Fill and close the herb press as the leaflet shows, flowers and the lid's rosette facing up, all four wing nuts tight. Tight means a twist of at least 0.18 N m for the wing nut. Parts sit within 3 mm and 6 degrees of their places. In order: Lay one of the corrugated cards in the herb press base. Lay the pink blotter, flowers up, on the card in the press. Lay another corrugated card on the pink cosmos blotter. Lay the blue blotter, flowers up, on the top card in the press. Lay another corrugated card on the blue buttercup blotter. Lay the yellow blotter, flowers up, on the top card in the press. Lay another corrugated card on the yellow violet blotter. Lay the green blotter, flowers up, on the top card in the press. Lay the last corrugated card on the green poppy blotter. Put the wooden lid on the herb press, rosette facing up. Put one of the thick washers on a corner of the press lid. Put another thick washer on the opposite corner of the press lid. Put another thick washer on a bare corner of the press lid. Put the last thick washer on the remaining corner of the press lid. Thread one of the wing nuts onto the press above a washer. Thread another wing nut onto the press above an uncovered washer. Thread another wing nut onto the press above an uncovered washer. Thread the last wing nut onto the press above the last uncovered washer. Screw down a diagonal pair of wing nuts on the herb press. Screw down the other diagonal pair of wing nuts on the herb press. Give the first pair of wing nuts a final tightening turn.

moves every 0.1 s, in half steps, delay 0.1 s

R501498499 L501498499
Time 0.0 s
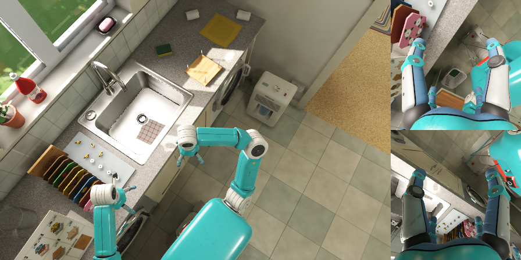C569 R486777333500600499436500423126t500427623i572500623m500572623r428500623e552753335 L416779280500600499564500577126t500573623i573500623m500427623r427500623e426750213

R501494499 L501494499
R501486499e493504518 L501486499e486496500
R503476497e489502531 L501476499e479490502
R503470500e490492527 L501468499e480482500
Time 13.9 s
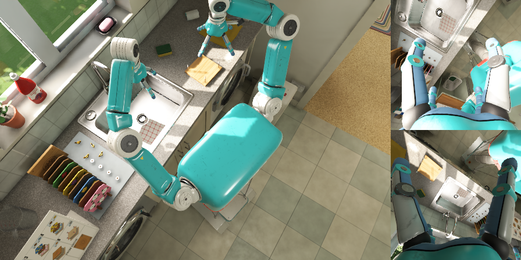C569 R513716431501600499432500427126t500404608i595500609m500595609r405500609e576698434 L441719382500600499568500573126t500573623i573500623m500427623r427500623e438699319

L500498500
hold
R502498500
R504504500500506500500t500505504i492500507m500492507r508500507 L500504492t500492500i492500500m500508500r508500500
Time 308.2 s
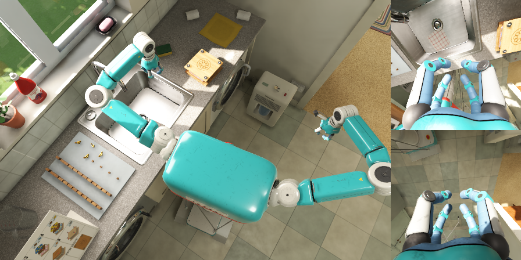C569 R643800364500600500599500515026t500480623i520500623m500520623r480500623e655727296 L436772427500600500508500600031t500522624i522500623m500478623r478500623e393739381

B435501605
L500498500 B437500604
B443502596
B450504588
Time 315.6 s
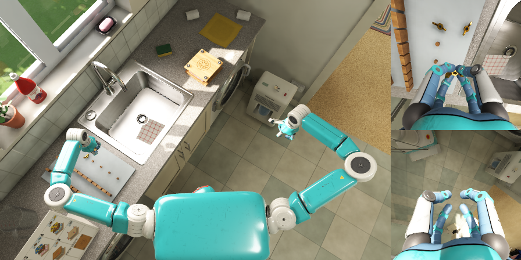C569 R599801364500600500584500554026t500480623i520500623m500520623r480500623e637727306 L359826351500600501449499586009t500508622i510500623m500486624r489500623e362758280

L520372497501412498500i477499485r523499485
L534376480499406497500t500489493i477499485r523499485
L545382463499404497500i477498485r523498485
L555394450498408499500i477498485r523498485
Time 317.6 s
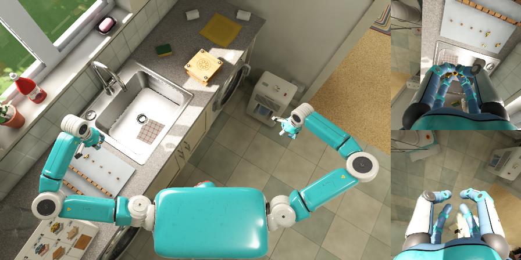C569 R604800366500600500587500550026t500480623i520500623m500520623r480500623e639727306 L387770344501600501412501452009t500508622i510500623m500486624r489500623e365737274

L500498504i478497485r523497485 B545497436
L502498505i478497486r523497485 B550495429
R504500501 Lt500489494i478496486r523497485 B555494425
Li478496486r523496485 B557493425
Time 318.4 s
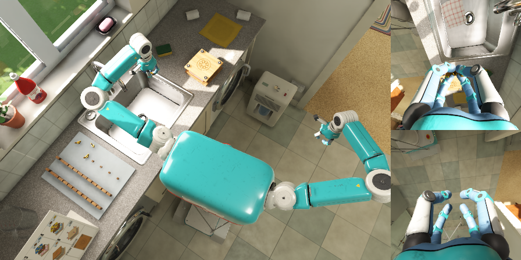C569 R647801359500600500600500507026t500480623i520500623m500520623r480500623e652727290 L442770434501600500400501495009t500508622i510500623m500486624r489500623e390737378

Li478496485r523496485 B547486459
Li478496485r523496485 B540485468
Li478496485r523496485 B532484478
R498496498 L495496495i478496486r523496485 B524482489
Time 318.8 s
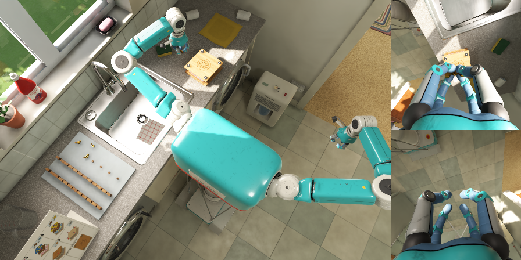C569 R663801353499600500599501489026t500480623i520500623m500520623r480500623e656727284 L475770464500600500401500513009t500508622i510500623m500486624r489500623e415737420

L493496493i478496486r523496485 B516481500
L494496493t500490494i478496486r523496485 B508480512
Li478496485m500526482r523496485
R495494497 Li478496485r523496485
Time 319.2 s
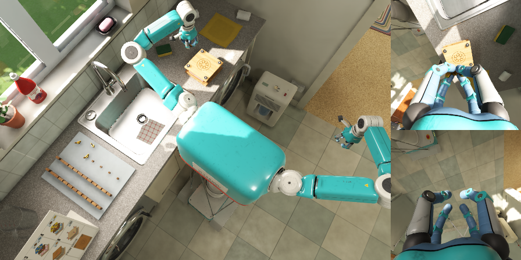C569 R667801355499600500599501487026t500480623i520500623m500520623r480500623e658727285 L482770470500600500401500515009t500508622i510500623m500486624r489500623e424737432

Li478496486r523496485
R502500500 Li478496486r523496485
Li478496486r523496485
Li478496486r523496485
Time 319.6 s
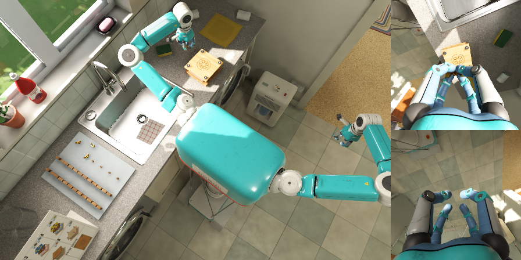C569 R667801357500600500599500488026t500480623i520500623m500520623r480500623e659727287 L480770469501600500401501514009t500508622i510500623m500487623r489500623e422737429

Li478496486r523496485
Li478496486r523496485
Li478496486r523496485
Li478496486r523496485 B500500500
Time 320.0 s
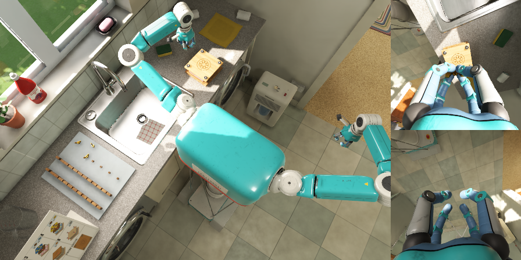C569 R667801356500600500599500488026t500480623i520500623m500520623r480500623e658727287 L480770469501600500401501514009t500508622i510500623m500487623r489500623e422737429

L498510509500496500500i478496486r523496485
L496528521500492500500i478495486r523496485
L495558536500486500500i478495486r523495485
R501498504 L495586548500480500500i478495486r523495485
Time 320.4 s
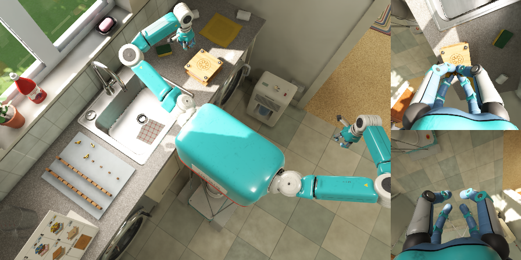C569 R666801355500600500599500488026t500480623i520500623m500520623r480500623e658727286 L480775472501600500401501510009t500508622i510500623m500487623r489500623e422737430

L495604546500476500500i478495486r523495485
L494610540500474500500i478495486r523495485
L494614534500474500500i478495486r523495485
L498618529502474500500i478495486r523495485
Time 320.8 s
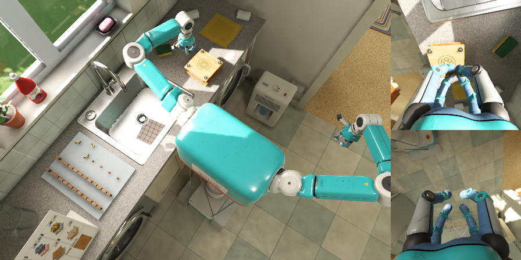C569 R667801356500600500599500488026t500480623i520500623m500520623r480500623e658727287 L479798482500600499400500492009t500508622i510500623m500487623r489500623e424742434

L499618527502476500500i478495486r523495485
L496610523500478500500i478495486r523495485
L497588515500484500500i478495486r523495485
L499560506502492500500i478495486r523495485
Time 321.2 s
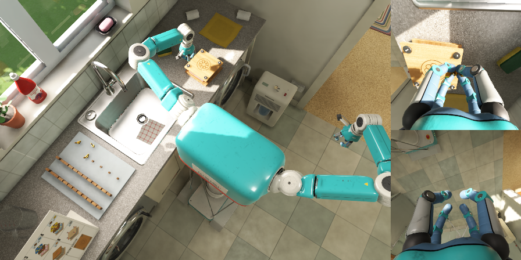C569 R667801356500600500599500488026t500480623i520500623m500520623r480500623e658727287 L478824487500600499403500475009t500508622i510500623m500487623r489500623e426751439

L500530502i478495486r523495485
L500508500i478495486r523495485
L500498498500500500500i478495486r523495485
L500496498i478495486r523495485
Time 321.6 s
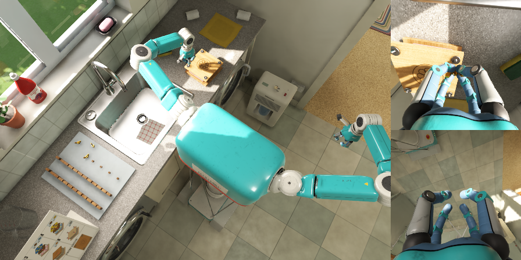C569 R667801356500600500599500488026t500480623i520500623m500520623r480500623e658727287 L478830488500600500404500472009t500508622i510500623m500487623r489500623e427754440

Li478495486r523495485
Li478495486r523495485
Li478495486r523495485
R499498496 L502498500i478495486r523495485
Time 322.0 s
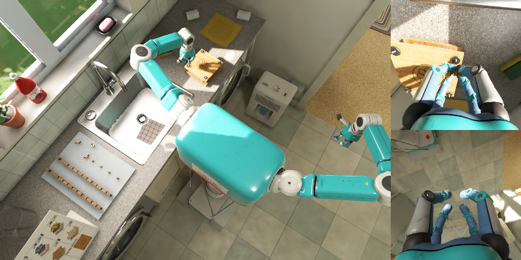C569 R667801356500600500599500488026t500480623i520500623m500520623r480500623e658727287 L478830488500600500404500472009t500508622i510500623m500487623r489500623e427754440

Li478495486r523495485
Li478495486m499526482r523495485
Lt500491494i478495486r523495485
L498500498i479495486r523495485
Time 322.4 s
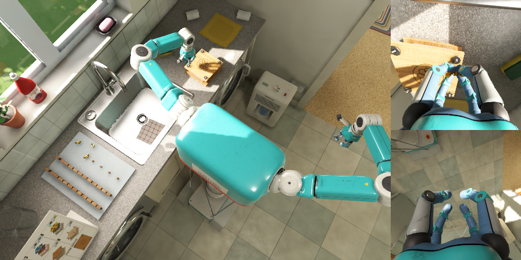C569 R667801356500600500599500488026t500480623i520500623m500520623r480500623e658727287 L478830488500600500404500472009t500508622i510500623m500487623r489500623e428755440

L497502496i479495486r523495485
L497506496i479495487r523495485
L497506496i479495487r523495485
L497506496i479495487r523495485
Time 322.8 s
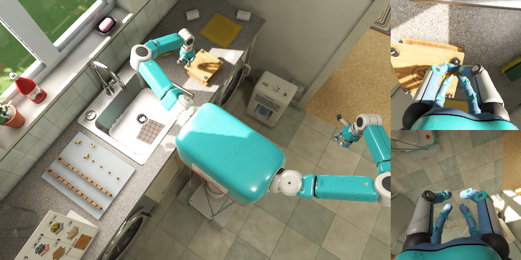C569 R667801356500600500599500488026t500480623i520500623m500520623r480500623e658727287 L478831488500600500404500472009t500509622i510500623m500487623r489500623e427755440

L497506494i479495486r523495485
L497506494i478494486r523495485
L497506496i479494486r523495485
L498506498t500491495i479494486m499526482r523495485
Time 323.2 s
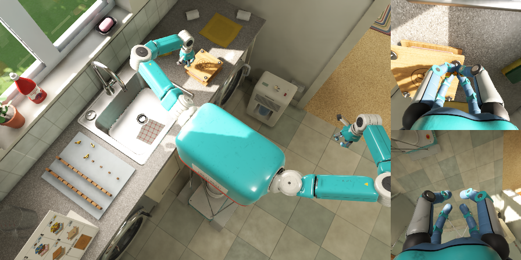C569 R667801356500600500599500488026t500480623i520500623m500520623r480500623e658727287 L478833487500600500404500472009t500509622i510500623m500487623r489500623e427755440

L498508498i479494486m499526482r523495485
L498506500i479494487m499526482r523495485
L500504500i479494487m499526482r523495485
L500504498i479494487r523494485
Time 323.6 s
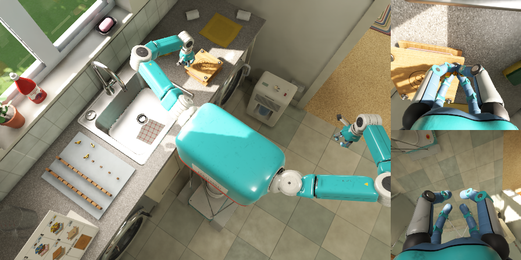C569 R667801356500600500599500488026t500480623i520500623m500520623r480500623e658727287 L477835487500600500404500472009t500509622i510500623m500487623r489500623e427756440

L500504498i479494487r523494485
L500502498i479494487r523494485
L500502498i479494487r523494485
L500498500i479494487r523494485
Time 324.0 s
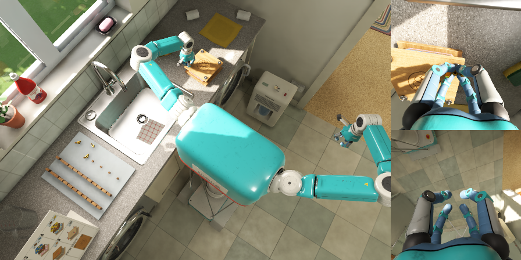C569 R667801356500600500599500488026t500480623i520500623m500520623r480500623e658727287 L477836487500600500404500472009t500509622i510500623m500487623r489500623e427756441

Li479494487r523494485
L500496500i479494487r523494485
Li478494487r523494485
Li478494487r523494485
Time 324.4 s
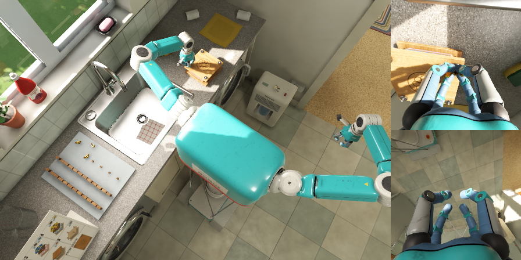C569 R667801356500600500599500488026t500480623i520500623m500520623r480500623e658727287 L477836487500600500404500472009t500509622i510500623m500487623r489500623e427757441

Li478494486r523494485
Li478494486r523494485
L500498498500524500500i478494486r523494485
L500498498500562500500i478494486m499526483r523494485
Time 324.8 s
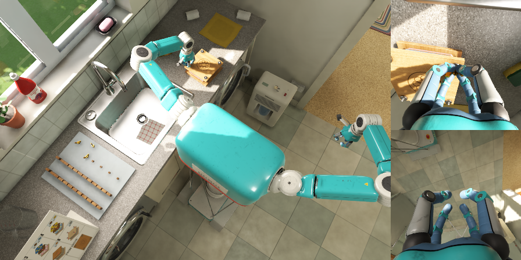C569 R667801356500600500599500488026t500480623i520500623m500520623r480500623e658727287 L477836487500600500403500474009t500509622i510500624m500487623r489500623e427756441

L500500500500588500500i478494486m499526483r523494485
L500500500500594502500i478494486m499526483r523494485
L500500498500596502500i478494486m499526483r523494485
L500498498500594500500i478494486m499526483r523494485
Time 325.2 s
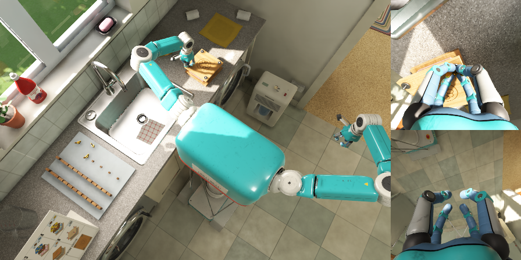C569 R667801356500600500599500488026t500480623i520500623m500520623r480500623e658727287 L477836487500600500407500537009t500509622i510500624m500487623r489500623e427757441

L499498496500594500500i478494486m499526483r523494485
L499500496500596502500i478494486m499526483r523494485
L499500496500596502500i478494486m499526483r523494485
L499500496500594500500i478494486m499525483r523494485
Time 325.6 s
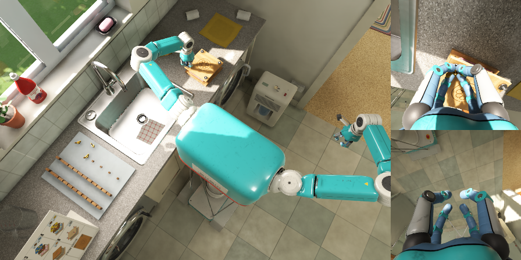C569 R667801356500600500599500488026t500480623i520500623m500520623r480500623e658727287 L477836487500600500454500589009t500509622i510500624m500487623r489500623e427757441

L497502494500594500500i478494485m499525483r523494484
L497502494500596502500i478494485m499525483r523494484
L497502494500594502500i478494485m499525483r523494484
L497500494498594502500i478494485m499525483r523494484
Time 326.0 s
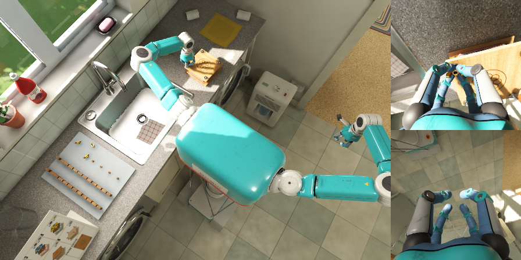C569 R667801356500600500599500488026t500480623i520500623m500520623r480500623e658727287 L478836487500600501523499597009t500510622i510500623m500488623r489500623e427758441

L495500495498594502500i478494486m499525484r523495485
L495502497500594502500i478494486m499524484r523495485
L495502497500596502500t500489494i478494486m499524484r523495485
L495502497500596502500i478495485m499524484r523495485
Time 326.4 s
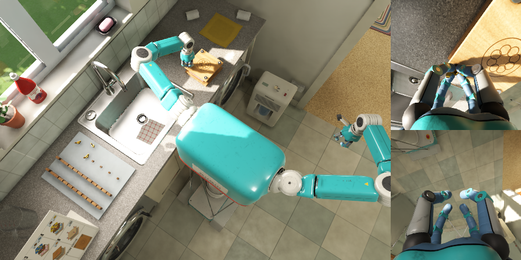C569 R667801356500600500599500488026t500480623i520500623m500520623r480500623e658727287 L478836487500600501580499560009t500510622i510500623m500488623r489500623e427758441

L493502497498594502500i477495485m499524484r523495485
L493502497498596502500i477495485m499524484r523495485
L493502497500596502500i477495485m499524484r523495485
L493502497500594502500i477495485m499524484r523495485
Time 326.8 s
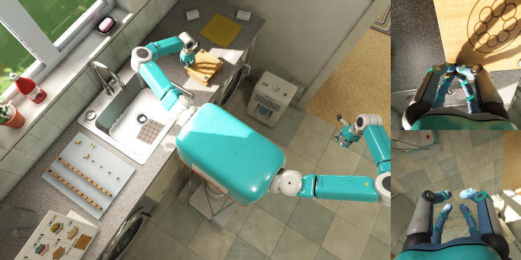C569 R667801356500600500599500488026t500480623i520500623m500520623r480500623e658727287 L478837487500600500600500493009t500510622i510500623m500488623r489500623e427759441

L494500499500594502500i477495485m499524484r523495485
L494500499498594502500i477495485r523495485
L494502499500594502500i477495485r523495485
L494502499500594502500i477495485r523495485
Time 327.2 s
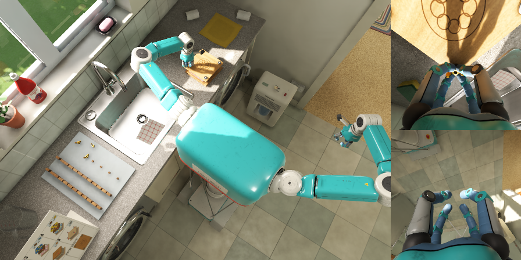C569 R667801356500600500599500488026t500480623i520500623m500520623r480500623e658727287 L478837487501600500571500429009t500510622i510500623m500488623r489500623e427759440

L494500499500594502500i477495485r523495485
L494500501500594502500i477495485r523495485
L496500501500594502500t500489493i477495485r523495485
L496500501500594502500i477495485m499524485r523495485
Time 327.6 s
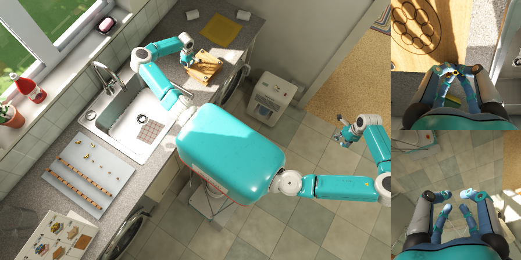C569 R667801356500600500599500488026t500480623i520500623m500520623r480500623e658727287 L478837487501600500508500400009t500510622i510500623m500488623r489500623e427759440

L496500501500596502500i477495485r523495485
L496500501500596502500i477495485r523495485
L496500501500578502500t500489494i477495485r523495485
L498500500500540500500i477495485r523495485
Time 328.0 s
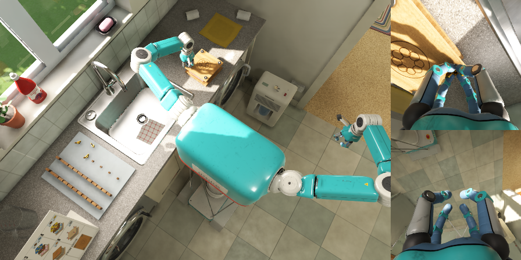C569 R667801356500600500599500488026t500480623i520500623m500520623r480500623e658727287 L477837487500600500442500419009t500509622i510500623m500488623r489500623e427760440

Li477495485r523495485
Li477495485r523495485
Li477495485r523495485
L500498500500500500500t500494497i486497493m500514493r513497493
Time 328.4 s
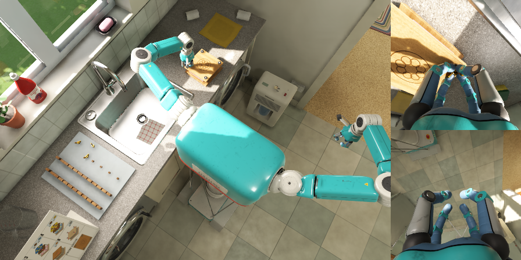C569 R667801356500600500599500488026t500480623i520500623m500520623r480500623e658727287 L477837487500600500434500425009t500509622i510500623m500488623r489500623e426760440

L498498500t500499500i499500500m500502500r501500500
L498488500t500501500i501500500m500499500r499500500
L498470500t500503500i502500500m500498500r498500500
L499444496500486500500t500504499i503500499m500497499r497500499
L500422488500462500500t500506499i508500499m500494499r493500499
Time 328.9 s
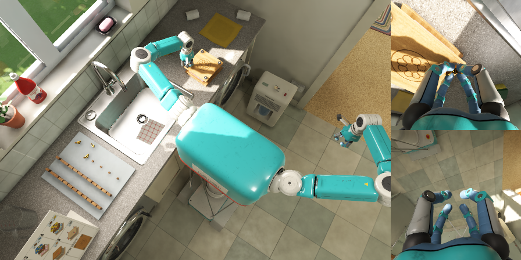C569 R667801356500600500599500488026t500480623i520500623m500520623r480500623e658727287 L477834487500600500434500425013t500512623i512500624m500486624r488500623e426758440

L498418480500436500500t500506500i507500499m500496499r494500500
L499428474500414500500t500504501i505500500m500497500
L499436472500400500500t500502501
L498440470500396498500
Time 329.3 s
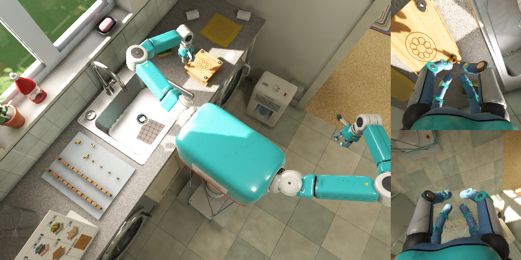C569 R667801356500600500599500488026t500480623i520500623m500520623r480500623e658727287 L477820484500600500464500407023t500518622i518500623m500482623r482500623e424750436

L498438470500394498500
L498440470500394498500
L499440472500396500500
L496440470500396500500
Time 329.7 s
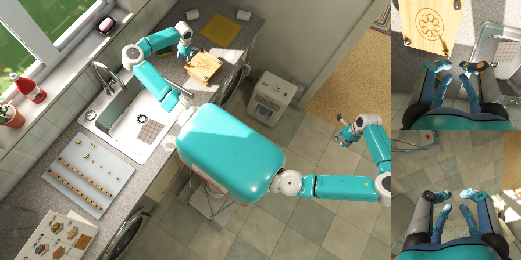C569 R667801356500600500599500488026t500480623i520500623m500520623r480500623e658727287 L477805477500600500548500412025t500519623i519500623m500481623r481500623e421742431

L499440472500396498500
L498440470500394498500
L498440470500394498500
L499442472500396498500
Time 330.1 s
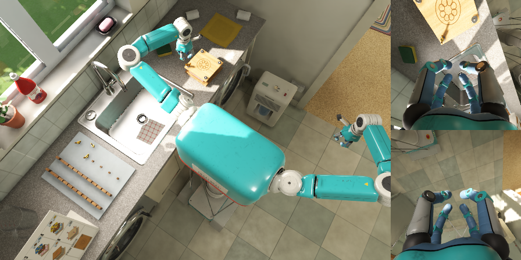C569 R667801356500600500599500488026t500480623i520500623m500520623r480500623e658727287 L477792471500600500596500472025t500519623i519500623m500481623r481500623e420736426

L499440472500396498500
L496440470500396498500
L497442472500394498500e495492487
L497444474500396500500e497498494
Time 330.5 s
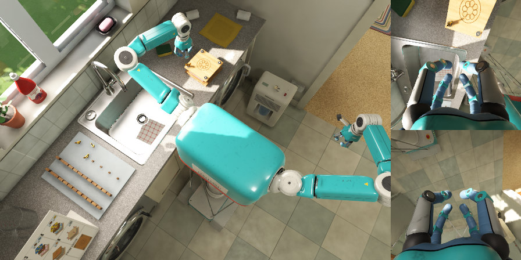C569 R667801356500600500599500488026t500480623i520500623m500520623r480500623e658727287 L476780465500600501588500548025t500519623i519500623m500481623r481500623e418731421

L499450482500396500500
L497460493500396498500
L497468507500396498500
L494478520500396498500
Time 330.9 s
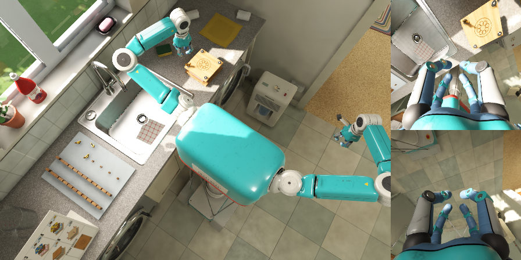C569 R667801356500600500599500488026t500480623i520500623m500520623r480500623e658727287 L476769461500600501529499596025t500519623i519500623m500481623r481500623e418731420

L494490532500396498500
L494500542500402498500
L494506544500414500500
L495506536500434500500
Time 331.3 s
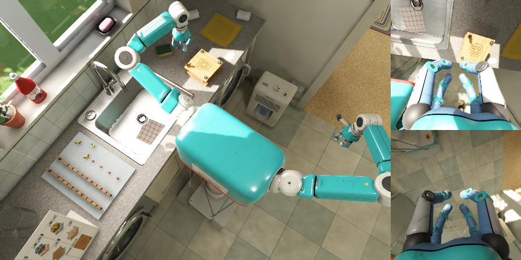C569 R667801356500600500599500488026t500480623i520500623m500520623r480500623e658727287 L475767468500600500455500589025t500519623i519500623m500481623r481500623e420734425

L496504523500458500500
L498500509500482500500
hold
hold
